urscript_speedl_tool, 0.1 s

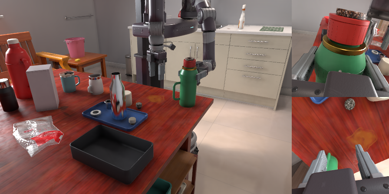R 44 339 1001, 0 100 0, -59 0 80, 61. L 205 346 1018, -66 0 -76, -76 0 66, 90. Base. Camera 1252, -1 41 91, 100 3 0

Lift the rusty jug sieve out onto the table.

speedl(in_tool([-0.061, -0.036, -0.078, 0.02, 0.01, -0.18]), a=5) # right
rq_move(91) # right
speedl(in_tool([0.000, 0.000, 0.000, 0.00, 0.00, 0.00]), a=5) # left
rq_move(41) # left
set_base([0.000, 0.000, 0.00])
